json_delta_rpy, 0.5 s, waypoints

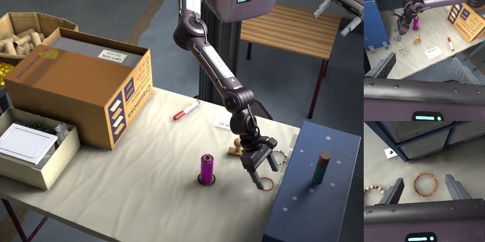R 757 -233 793, 45 27 -85, 51 -86 0, 82. L 494 96 1138, 16 -82 -54, -97 -23 6, 110. Camera 1508 -808 1958, -66 25 -71, 36 93 -1

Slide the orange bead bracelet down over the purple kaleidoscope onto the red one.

{"right": {"position": {"x": 2.6, "y": 1.1, "z": -27.1}, "rotation": {"roll": 0.0, "pitch": -0.1, "yaw": -0.1}}, "left": {"rotation": {"roll": 0.0, "pitch": -0.1, "yaw": 0.0}}}
